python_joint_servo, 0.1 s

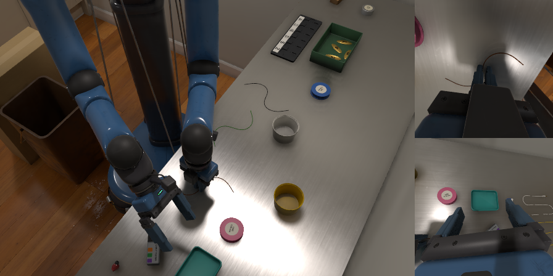R joints -28 29 81 9 -66 142, 658 132 130, 54 45 -71, 82 -48 31, 94. L joints -4 8 103 1 -110 -34, 481 183 12, 2 -1 -100, -62 -78 0, 9. Torso joints 705. Camera 984 218 968, -57 -1 -82, 4 100 -3
right.servo_j([-0.494, 0.512, 1.417, 0.157, -1.160, 2.472])
right.gripper.move(0.094)
left.servo_j([-0.073, 0.144, 1.795, 0.012, -1.921, -0.595])
left.gripper.move(0.009)
torso.move(0.705)

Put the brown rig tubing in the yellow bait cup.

right.servo_j([-0.494, 0.513, 1.415, 0.157, -1.159, 2.472])
left.servo_j([-0.072, 0.146, 1.789, 0.012, -1.918, -0.597])
left.gripper.move(0.006)
